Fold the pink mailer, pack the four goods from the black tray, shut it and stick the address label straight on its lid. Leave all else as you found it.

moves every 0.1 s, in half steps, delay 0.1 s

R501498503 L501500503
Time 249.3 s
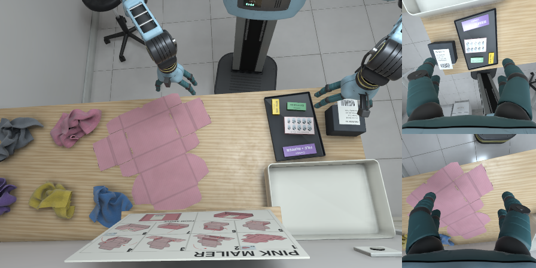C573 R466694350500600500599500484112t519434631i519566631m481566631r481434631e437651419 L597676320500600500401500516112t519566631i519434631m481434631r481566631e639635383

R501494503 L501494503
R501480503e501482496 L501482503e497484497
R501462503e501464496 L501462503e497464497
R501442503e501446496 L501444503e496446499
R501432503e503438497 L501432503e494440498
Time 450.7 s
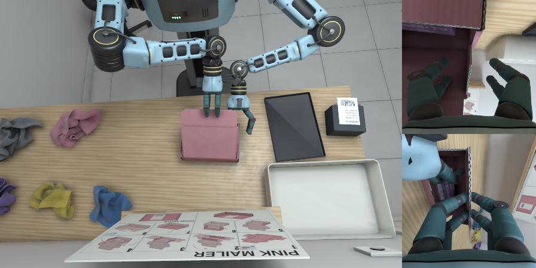C573 R498697324495567426495426433000t519495629i519507631m481507630r481495630e430636350 L521718315496544410600506498070t519543631i519457631m481457631r481543631e595676385

L508470566501504498500
L518478561502516494500
L538494539506534490500
L550512514510548485500
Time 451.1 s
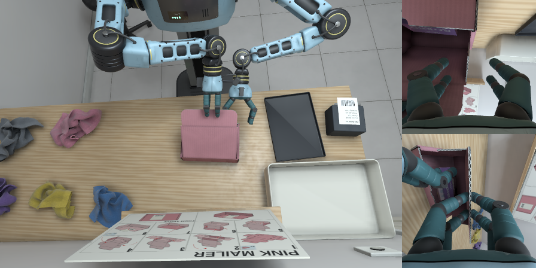C573 R498697324495567426495426433000t519495629i519507631m481507630r481495630e430636350 L524715324490546412599504490070t519543631i519457631m481457631r481543631e601671393

Rt500525482i500457461r500541462 L559518498513558484500
L555518492514562482500
L550514488513562484500
R499500504 L541508484513560484500
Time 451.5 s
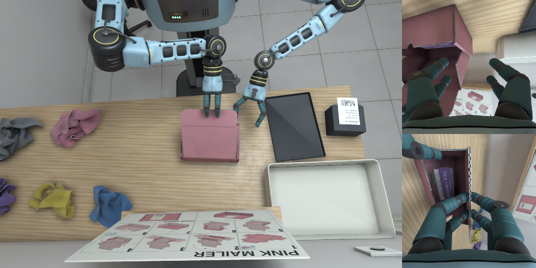C573 R498697324495567426495426433000t519495629i519507631m481507630r481495630e430636350 L533719323468555423591496459070t519543631i519457631m481457631r481543631e608660407

R498502506497500501500 L532502480510556487500
R499506508496500500500 L523498475510552487500
R500516517488500502500 L516498472509552489500
R500528528482500501500 L512500470510552487500
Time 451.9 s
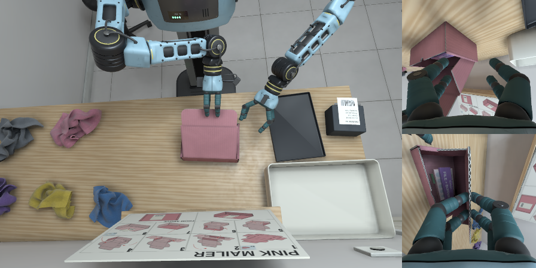C573 R498698325495565424495424435000t519495629i519507631m481507630r481495630e431636350 L537720320452563439574492433070t519543631i519457631m481457631r481543631e608657408

R500542537473500502500e552516506 L506504470510556487500
R500554543467500502500e565526509 L501508470510560485500
R500562543462500502500e578536514 L493512469510562485500
R500570543460500503500 L489514470512562486500e469510412
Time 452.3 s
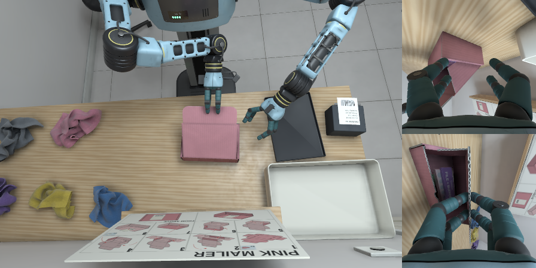C573 R499704330494554416496416446000t519495629i519507631m481507630r481495630e437638351 L539722316442570457552492415070t519543631i519457631m481457631r481543631e607657402

R500572539462500504500e578568521 L482516469513562484500e461506404
R500570532462498502500e565584522 L476514469513562484500e452508401
R500560526469498503500e545582518 L473512470511560483500
R499546519474498500500e530574516 L470510473511556483500
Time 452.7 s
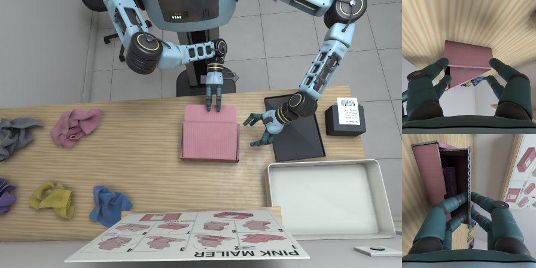C573 R499715335494534406498406466000t519495629i519507631m481507630r481495630e450648354 L536725311438577484519495402070t519543631i519457631m481457631r481543631e601658388

R498518510487500501500e505542504 L474506479508544486500
R498484499500500500500t500525483i500457460r500542461e483512493 L481502488504530489500
R496456488511500500500e463474481 L489502496
R496436479518500499500e451454476
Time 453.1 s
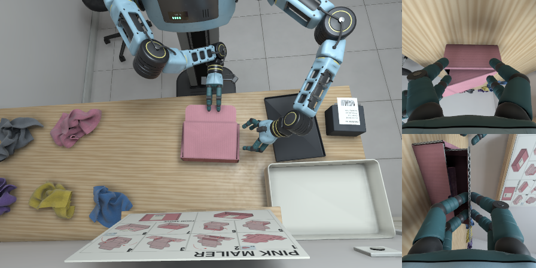C573 R499716336494529404498404471000t519495629i519507630m481507630r481495631e451656354 L532726308442582503494500400070t519543631i519457631m481457631r481543631e592660374

R496428468520500499500e452434481
R497422460522500500500e445426482 L499498502500500500500
R495422453522500498500e441428487
R495424448522500498500
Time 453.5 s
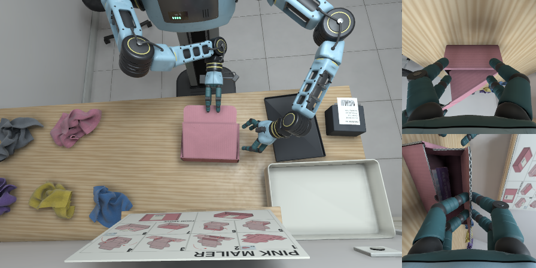C573 R499706331494539408497408461000t519495629i519507631m481507630r481495630e445648352 L532727308443582503493500400070t519543631i519457631m481457631r481543631e592660374

R494432446522500498500
R495436444520500499500
R494446446518500499500
R496456451515498500500t500524485m500458463r500541462
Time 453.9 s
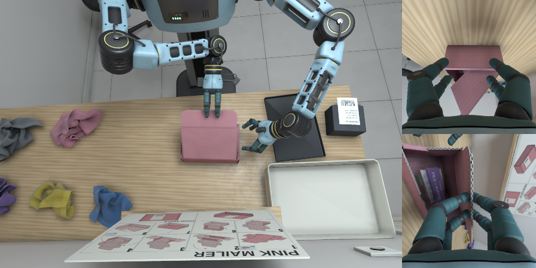C573 R498696322494551414496414449000t519495629i519507631m481508631r481496630e434639350 L532726307443582504493500400070t519543631i519457631m481457631r481543631e592660374

R496470466511498500500
R497482481
hold
R497496501498500499500
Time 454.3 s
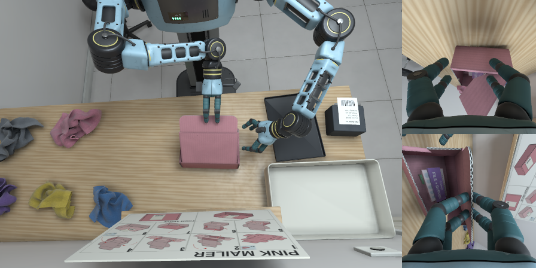C573 R498691316495557418497418444000t519495629i519507631m481508631r481496630e429637350 L532727307443582504493500400070t519543631i519457631m481457631r481543631e592660374

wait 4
L497498501
hold
hold
Ri500457459m500458462 L497498503
hold
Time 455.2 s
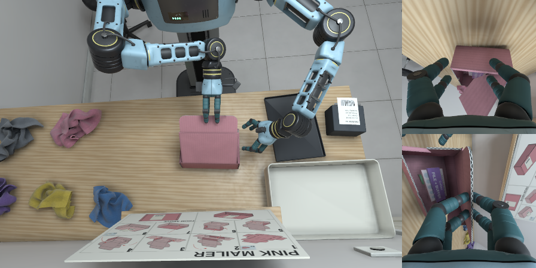C573 R498691316495556417496417444000t519495629i519507631m481508631r481496630e429637350 L532726307443582504493500400070t519543631i519457631m481457631r481543631e592660374

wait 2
R497500497503500499500
R497500492506500500500 L496498499
R496502488511498500500 L494500483500498500500
R497502486515498500500 L491502468500496500500
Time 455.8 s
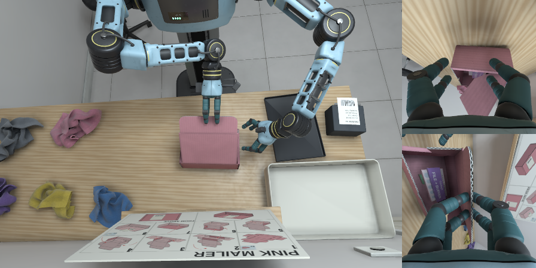C573 R498691315495559419496419441000t519495629i519507631m481508631r481496630e428637350 L532726307443582503494500400070t519543631i519457631m481457631r481543631e591660373

R496504483518498499500e484500498 L490504461
R496502483518498499500 L491502468
R497502486516498498500 L493500480
R498502488513498499500 L497498492498498499500
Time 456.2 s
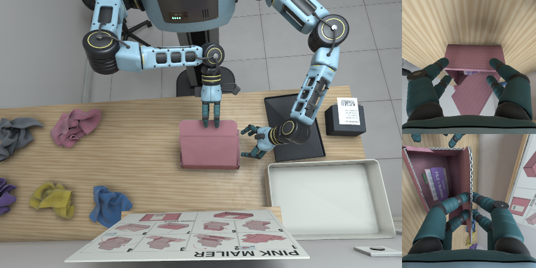C573 R498692312496566425496425434000t519495629i519507631m481508631r481496630e425637350 L531727301442582503495500400070t519543631i519457631m481457631r481543631e587661369

R497502492509498499500t500523486i500457458
R497500497
hold
hold
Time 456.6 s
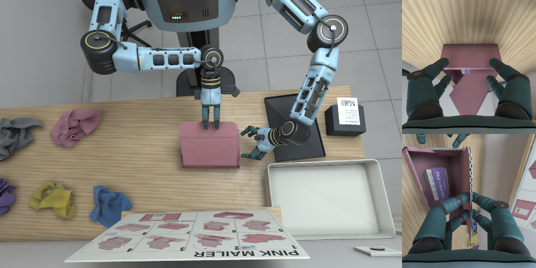C573 R498693311497569428497428431000t519495629i519507631m481508630r481496630e424638349 L531727301442582502496500400070t519543631i519457631m481457631r481543631e587661369

L493504506
L489506511500498500500
L485508516
L483510515500496500500
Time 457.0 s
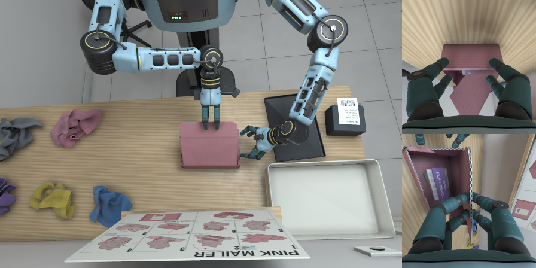C573 R497693311497569428497428431000t519495629i519507630m481508631r481496630e424638349 L530728302443582502496500400070t519543631i519457631m481457631r481543631e587661370

L487514512
L493518508
Rm500458461r500541463 L497520503
L499520502
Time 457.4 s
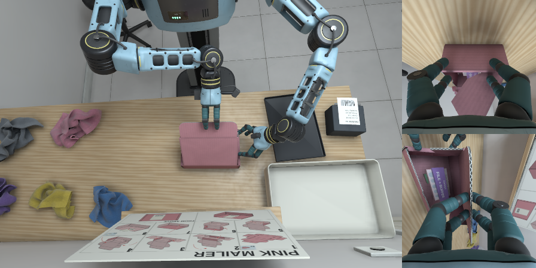C573 R497693311497569428497428431000t519495629i519507630m481508630r481496630e424638349 L528731303442582501498500400070t519543631i519457631m481457631r481543631e588663370

L499520502
L499518502
L497516503
L497516503
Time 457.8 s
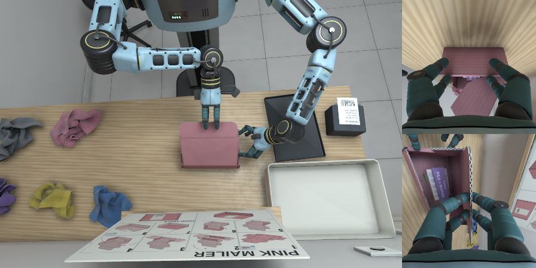C573 R498693311497569428497428431000t519495629i519507630m481508630r481496630e424638349 L529732303442581501498500400070t519543631i519457631m481457631r481543631e587664370

hold
hold
R498500499482500501500 L495516502
R498500499464498503500
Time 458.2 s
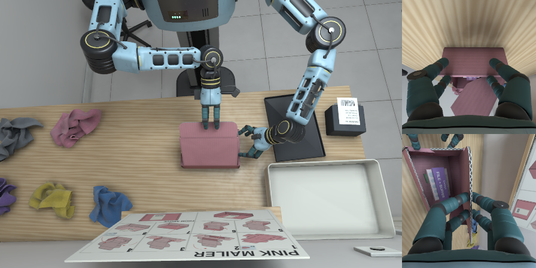C573 R497693311497568427497427432000t519495629i519507630m481508630r481495630e425638349 L528732303441581501498500400070t519543631i519457631m481457630r481543631e587664370

R498500499447498502500 L495518502
R498500499443496503500e535496503 Lm500501501
R500502500444498501500t500522487i500456457m500458460 Lr500500501
R499504502447498502500
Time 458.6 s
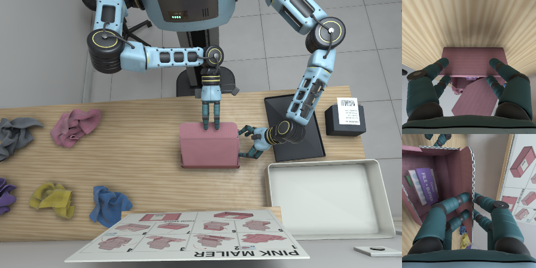C573 R498693311497544410498410456000t519495629i519507631m481508631r481495630e430638350 L528732303441581501498500400070t519543631i519457631m481456630r481543631e587664370

R500508506452498502500 Lm500502502
R499512508456498502500
R497516512465498501500i500455455m500457459r500540464 L494518504
R497520514471498501500e535518505
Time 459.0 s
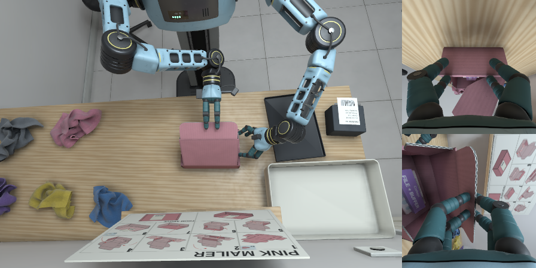C573 R498694312497521402499402479000t519496629i519508631m481509631r481496630e436641350 L528732303441581501498500400070t519543631i519457631m481456631r481543631e587664370

R497526514t500520488m500456458e533520505 Lr500500501e497498497
R499532513488500502500 Lm500503501
R499538508493500501500 Lr500500501
R499542502
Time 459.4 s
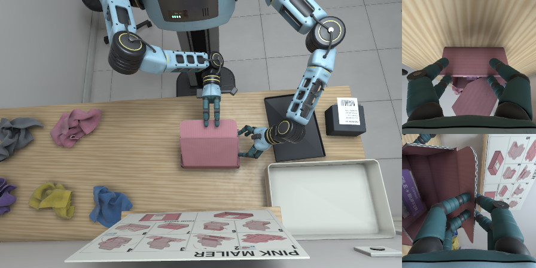C573 R498697314497513401499401487000t519496628i519508631m481509631r481496629e440643351 L528732303441581501498500400070t519543631i519457631m481457631r481544631e587664369

R499544497497498501500t500519490i500455454r500539466 Lm500501501
R499544491 L494518500r500498501
R500546485
R501544481501500503500t500526481i500457462m500458463r500540463 Lm500499501r500496501
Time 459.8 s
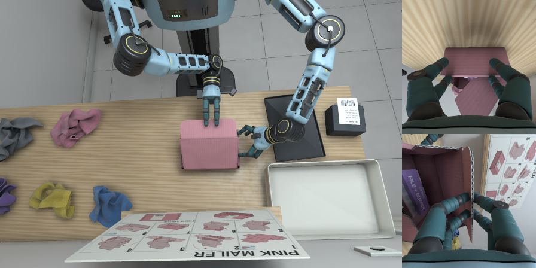C573 R497703315498510401499401490000t519495629i519507630m481508631r481496630e442649351 L528732303441581500499499400070t519543631i519457631m481460632r481548631e587664370

R502538486t500527480i500458464r500541462e500532500 Lm500498501r500493501
R501532492504502501500e496530499 Lm500497501r500492501
R501526503508502501500m500460465r500542460e493526497 Lr500491501e493506495
R503522514511502500500 Lm500496500r500490500
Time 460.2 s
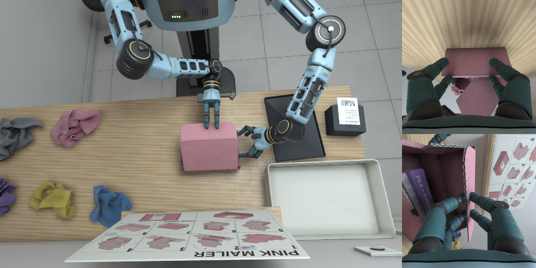C573 R497708315498510401500401490000t519494630i519506630m481507630r481494631e442654351 L528732303441581500499499400070t519543631i519457631m481459632r481547631e587664370

R504518523513502501500t500528479i500460465m500461466r500543459
R503518525513500501500 Lr500490500
R501514518511500500500 Lm500497500r500490501
Rt500529479i500461467m500461467 Lr500489501
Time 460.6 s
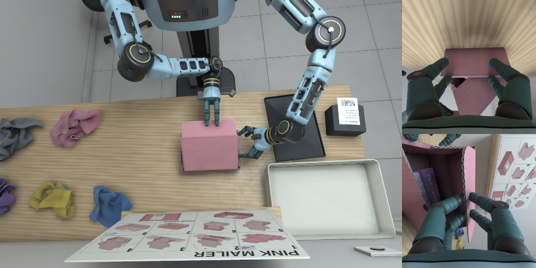C573 R497710319499515401500401485000t519493630i519506630m481506630r481495631e442655351 L529733302441581500499499400070t519543631i519457631m481457631r481546631e587664370

hold
Lr500489501
Lr500488501
hold
Ri500461468m500461468r500543458
Lr500487501
R500498494 Lm500498500
R501492487500498500500 L491518507r500486501
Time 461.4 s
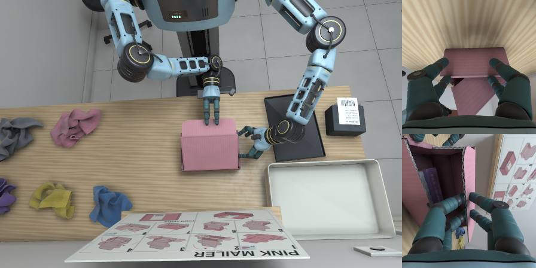C573 R497710320499516401499401484000t519494630i519506630m481507630r481495631e442655351 L529733302441581499499498400070t519543631i519457631m481457631r481545631e587664370

R498486478496496500500
R497482471494494500500
R496482466494496500500t500529478r500543457 Lr500485501
R497484464494496500500
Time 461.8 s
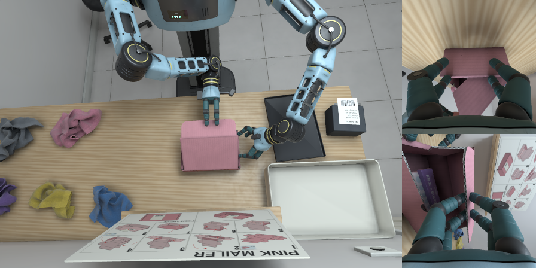C573 R497708317501513401500401487000t519494630i519506630m481506630r481495631e440653350 L528733302441581499499498400070t519543631i519457631m481457631r481545631e587664370

R499490465493498501500 Lr500484501
R500500468489498500500
R501508470487498501500
R502516475485498500500m500462469r500543456e506530502 Lr500483500
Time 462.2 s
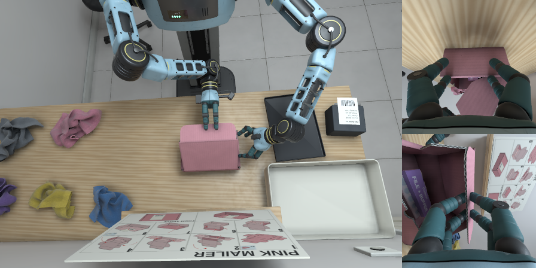C573 R497706312501508400499400492000t519494629i519506630m481507630r481495631e440653350 L528733302441581499499498400070t519543631i519457631m481456631r481545631e587664370

R504520474485498500500e501538503 Lm500500501
R504522474487498501500e497544503 Lr500482500
R502520473487498501500e499536504
R503522477491498501500e499534504 Lr500481500
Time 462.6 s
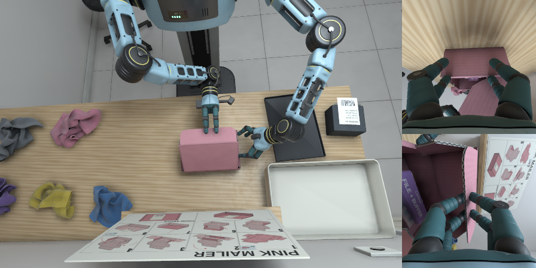C573 R497707310502498400499400502000t519494629i519506630m481507630r481495631e440658351 L528733302441581498499497400070t519543631i519457631m481456631r481545631e587664370

R502522479493498501500e499532504 Lm500501500
R505520478496500500500i500461469m500462471r500544455e494532504
R502518484497500501500e492528503 Lr500480499
R503514493504500501500e487520501
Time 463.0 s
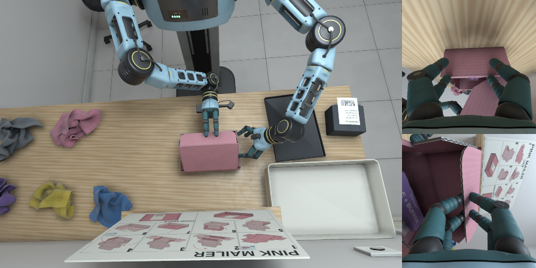C573 R497709307502490401499401510000t519493630i519506630m481506629r481494631e440664351 L528733302441581498499497400070t519543631i519457631m481456631r481545631e587664370

R504510506510498502500t500529479i500459464m500460465r500543460e486510498 Lm500501500
R502502516516500502500e478504495 Lm500501500r500481499
R504498523518500503500e476500495
R503492525518500503500e476500495 Lm500502500
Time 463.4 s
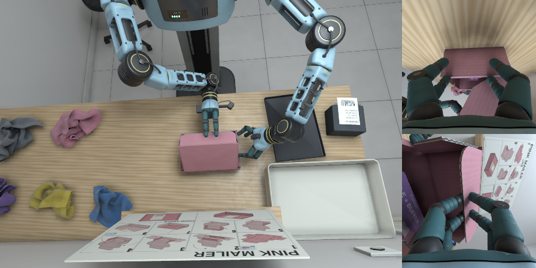C573 R496709308502492400499400508000t519493630i519505629m481505629r481494632e437666351 L528733302441581498499497400070t519543631i519457631m481456631r481543631e587664370

R502488527516498502500e476498495 Lr500482500
R500484526517498500500e481492494 Lm500504501
R501486520
R500490511509500499500 Lr500483501
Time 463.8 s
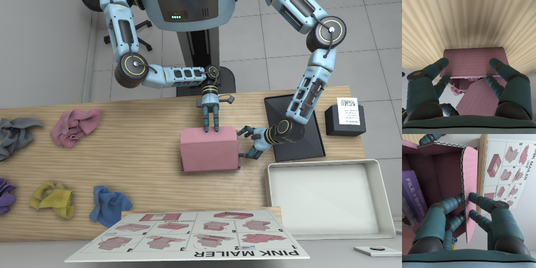C573 R497707312502499400500400501000t519493630i519505629m481505629r481494631e434665350 L528733302441581498499497400070t519543631i519457631m481455631r481542630e587664370

R500496504 Lm500505501
hold
R500500500502498501500 Lr500484501
R500502500 Lm500505500
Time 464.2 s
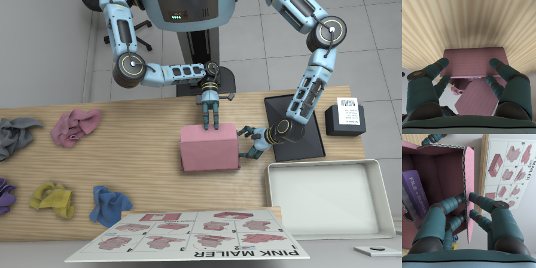C573 R497706313502503400500400497000t519493630i519505629m481506629r481494631e434664350 L528733302441581498499497400070t519543631i519457631m481455631r481542631e587664370

Lm500506500
R500502500 Lr500484500
Rt500522486i500467476m500468476r500536473
R500498500502500501500t500508496i500487494m500488494r500514493
R500496500504500500500t500499500i500501500m500501500r500499500
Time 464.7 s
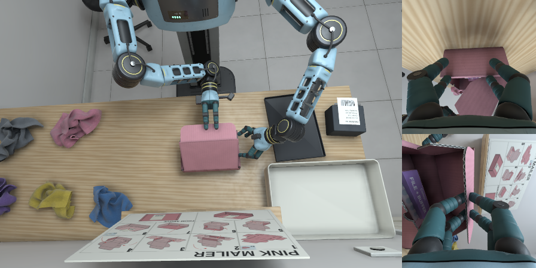C573 R497706314502503400500400497000t519493630i519506629m481506629r481494631e433664350 L528733302441581498499497400070t519543631i519457631m481457631r481542631e588664370

R499492502t500497500i500503500m500503500r500497500 Lr500485500
R497492501506498500500t500495500i500505500m500505500r500495500
R497490501506498500500t500482500i500518500m500518500r500479499
R497490501506498500500t500479501i500526500m500524501r500476499
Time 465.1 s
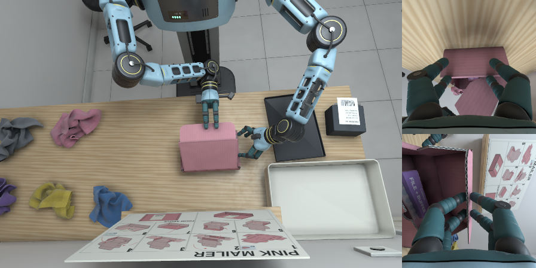C573 R497705314503505400500400495005t519489630i519510630m481510630r481490632e432663350 L528733302441581498499497400070t519543631i519457631m481457631r481542631e587664370

R497488503i500519501m500518501r500481499
R496490505504500500500r500491500 Lr500486500
R495490517508500501500i500502500r500498500
R495490533513500501500
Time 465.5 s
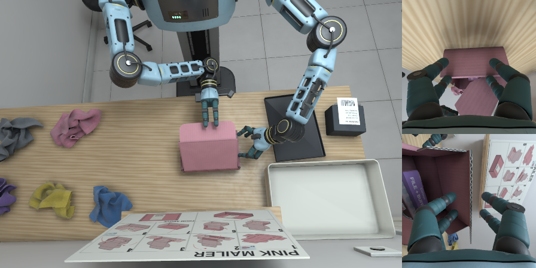C573 R497703315503508400500400492045t519470631i519531631m481530631r481469631e431662349 L528733302441581498499497400070t519543631i519457631m481458631r481542631e587664370

R497482546523500501500e493484497
R497472551536500502500e484480496 Lm500503500
R497460533549500502500
R498452510559502502500 Lr500487500
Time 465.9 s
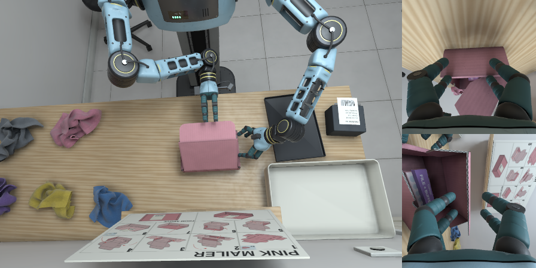C573 R496701321503519402501402481045t519469631i519530631m481530631r481469631e429660349 L528733302441581498499497400070t519543631i519457631m481458631r481542631e587664370

R498450488564502502500
R499452476566500501500e458476498 Lm500502501
R498458467566500501500e464476498
R499462461566500501500
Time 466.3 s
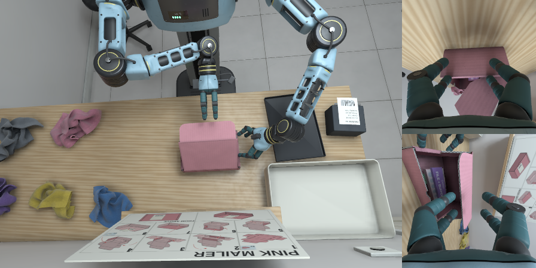C573 R496694320502555417502417445045t519469631i519530631m481530631r481470631e421655348 L528733302441581498498497400070t519543631i519457631m481458631r481542631e587664370

R499470454566500501500
R501476449565498500500
R500484451560498501500
R501488455552498499500 Lm500501500r500488500
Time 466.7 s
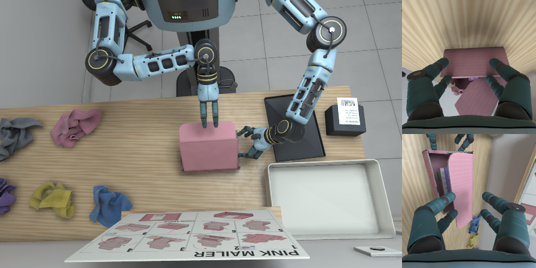C573 R497690313501582443503443418045t519469631i519530631m481530631r481470631e421654348 L528733302441581499498497400070t519543631i519457631m481458631r481542631e587664370

R499492470533500498500
R498496484518500499500
hold
Lr500488501
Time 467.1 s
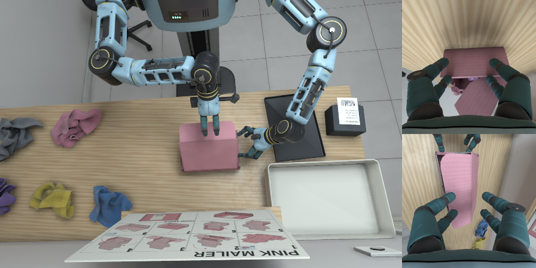C573 R497689309501591459503459409045t519469631i519530631m481530631r481470631e423653348 L528733302441581499498497400070t519543631i519457631m481458631r481542631e587664370

hold
Lr500488501
hold
Lm500500501r500489501
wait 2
R496502499
Lm500499500
hold
R498500499
hold
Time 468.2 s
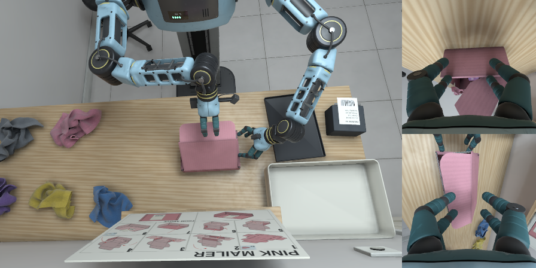C573 R497689309501592460503460409045t519469631i519530631m481530631r481470631e423653348 L528733302441581499498497400070t519543631i519457631m481458631r481542631e587664370

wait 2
R496516499506500500500 Lm500498500
R495532496515500500500 Lr500490501
R496544488528500500500
R497548481536500502500
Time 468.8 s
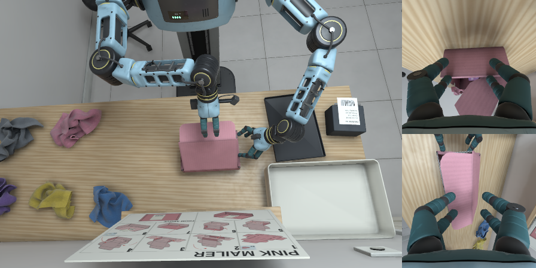C573 R497692309501593464503464407045t519469631i519530631m481530631r481470631e424655348 L528733302441581498498497400070t519543631i519457631m481458631r481542631e587664370

R498552484528500500500
R497556490513500499500
R499558493501500498500e499520502 Lm500498500
R497558490
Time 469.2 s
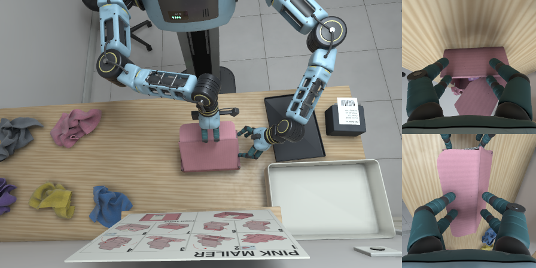C573 R497699307500597478503478403045t519469631i519530631m481530631r481470631e427658348 L528733302441581498498497400070t519543631i519457631m481458631r481542631e587664370

R499556482506500500500 Lm500497500
R498554478515500500500 Lr500491501
R499552487511500500500
R497550497494500500500t500501500
